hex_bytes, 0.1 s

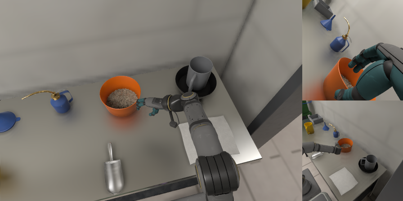R -24 785 450, -38 92 9, -86 -38 34, 44, tips 13 11 104, 17 68 105, 4 68 105. Camera 963, 0 84 54, 100 0 0

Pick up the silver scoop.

8B888185E7EC85E726727800800800800800800800800800
